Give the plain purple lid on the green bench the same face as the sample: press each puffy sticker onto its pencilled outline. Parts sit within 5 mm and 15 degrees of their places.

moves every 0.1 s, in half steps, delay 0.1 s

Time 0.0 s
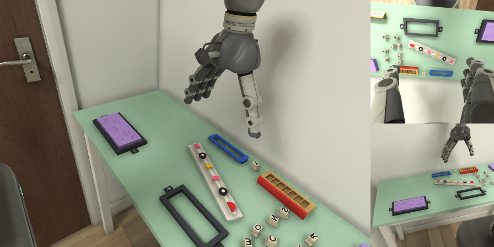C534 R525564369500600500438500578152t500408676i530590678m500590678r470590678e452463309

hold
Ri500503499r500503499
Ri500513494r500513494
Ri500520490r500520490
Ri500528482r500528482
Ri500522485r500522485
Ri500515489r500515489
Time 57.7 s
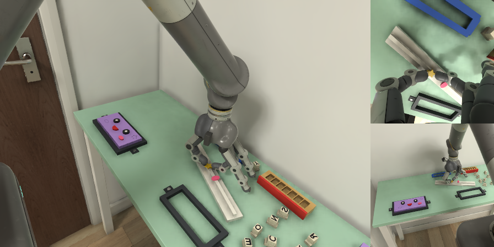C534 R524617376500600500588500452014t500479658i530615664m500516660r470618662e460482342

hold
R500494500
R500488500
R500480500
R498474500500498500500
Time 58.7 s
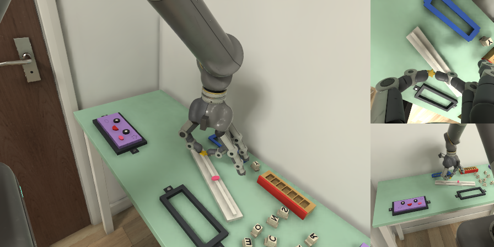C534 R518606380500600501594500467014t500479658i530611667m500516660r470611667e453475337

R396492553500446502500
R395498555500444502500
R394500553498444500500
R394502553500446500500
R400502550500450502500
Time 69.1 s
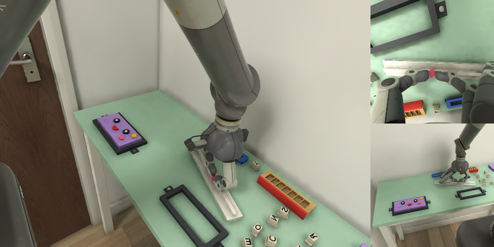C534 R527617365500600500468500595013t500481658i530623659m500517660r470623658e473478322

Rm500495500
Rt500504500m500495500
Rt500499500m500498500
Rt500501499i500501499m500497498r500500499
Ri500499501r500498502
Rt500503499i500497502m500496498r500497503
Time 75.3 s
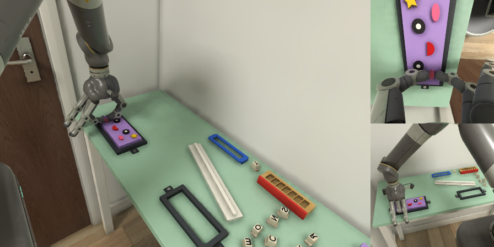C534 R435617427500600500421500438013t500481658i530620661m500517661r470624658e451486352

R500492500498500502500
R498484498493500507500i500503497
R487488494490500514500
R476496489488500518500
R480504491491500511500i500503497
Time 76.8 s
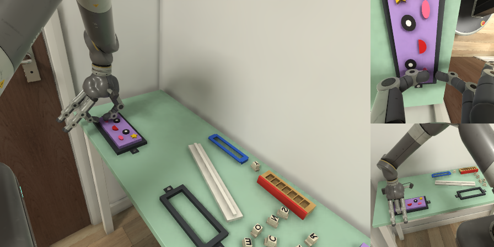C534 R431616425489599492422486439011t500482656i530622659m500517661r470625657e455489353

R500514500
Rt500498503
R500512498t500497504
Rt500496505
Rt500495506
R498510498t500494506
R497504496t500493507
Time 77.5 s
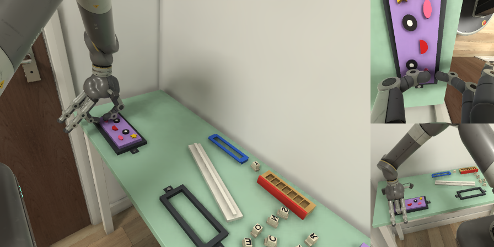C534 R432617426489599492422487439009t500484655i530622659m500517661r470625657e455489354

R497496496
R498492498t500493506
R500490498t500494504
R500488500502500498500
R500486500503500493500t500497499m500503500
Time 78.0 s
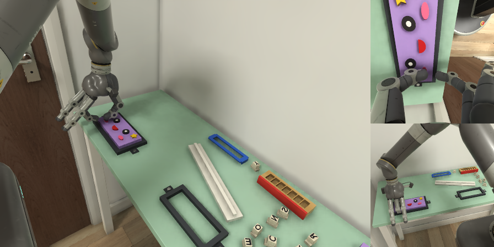C534 R431615425489599492422487439016t500477662i530622659m500517661r470625657e455488353

R498480498505500493500t500491498m500511499
R500472498505500493500t500491496m500513499
R508454497505500493500
R514440496505500493500
R527434494505500493500
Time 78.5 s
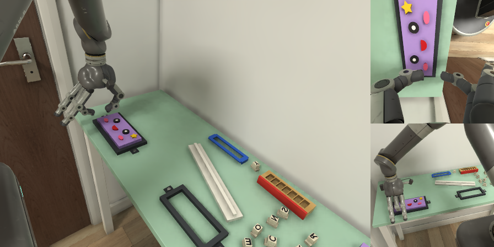C534 R432606425496600497421495438037t500469658i530622659m500529660r470625657e451482348

R537440491505500493500
R537454491503500495500
R531470492
R523482495
R516490498
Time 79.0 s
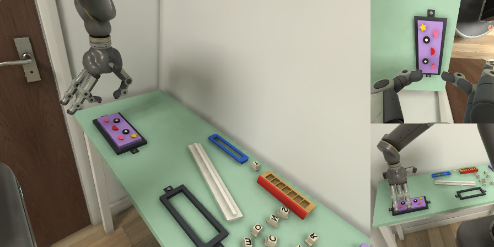C534 R441593423500600500421500438040t500467658i530622659m500530660r470625657e450474338

R508494499
hold
hold
hold
hold
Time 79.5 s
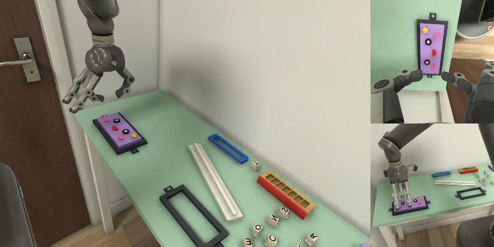C534 R443592422500600500421500438040t500467658i530622659m500530660r470625657e450474337

hold
hold
hold
hold
hold
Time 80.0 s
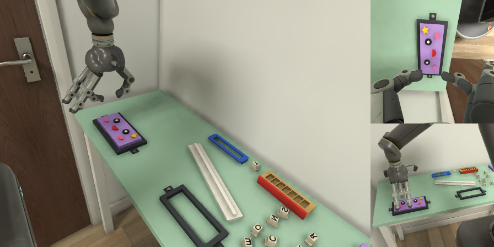C534 R443592422500600500421500438040t500467658i530622659m500530660r470625657e450474337

done
